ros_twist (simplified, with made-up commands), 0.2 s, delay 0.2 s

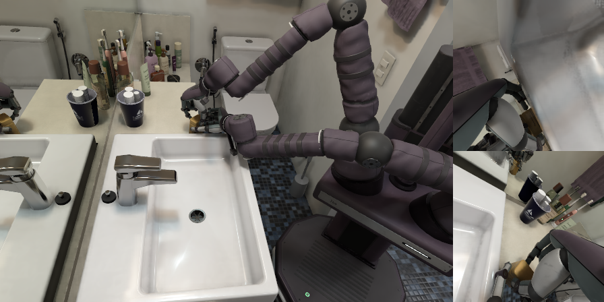R 259 -703 76, -12 2 -99, 23 -97 -5, 17, tips 24 14 139, 15 55 140, 7 37 66, -10 36 58, -23 36 51. L 250 -691 48, 30 -87 -40, 95 21 24, 58, tips 15 -5 140, 24 -78 141, 6 -78 141, -8 -32 70, -22 -32 63. Camera 920 -122 741, -62 -40 -68, -61 78 10

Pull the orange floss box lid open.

right_twist: {linear: {x: 0.000, y: 0.000, z: 0.000}, angular: {x: 0.00, y: 0.00, z: 0.00}}
right_gripper: {position: 0.002}
right_thumb: {thumb_x: -0.008, thumb_y: -0.002, thumb_z: 0.004}
right_index: {index_x: 0.000, index_y: 0.000, index_z: 0.000}
right_middle: {middle_x: 0.000, middle_y: 0.000, middle_z: 0.000}
right_ring: {ring_x: 0.000, ring_y: 0.000, ring_z: 0.000}
right_little: {little_x: 0.000, little_y: 0.000, little_z: 0.000}
left_twist: {linear: {x: 0.000, y: 0.000, z: 0.000}, angular: {x: 0.00, y: 0.00, z: 0.00}}
left_gripper: {position: 0.052}
left_thumb: {thumb_x: 0.000, thumb_y: 0.000, thumb_z: 0.000}
left_index: {index_x: 0.000, index_y: 0.017, index_z: 0.000}
left_middle: {middle_x: 0.000, middle_y: 0.021, middle_z: 0.000}
left_ring: {ring_x: 0.000, ring_y: 0.000, ring_z: 0.000}
left_little: {little_x: 0.000, little_y: 0.000, little_z: 0.000}
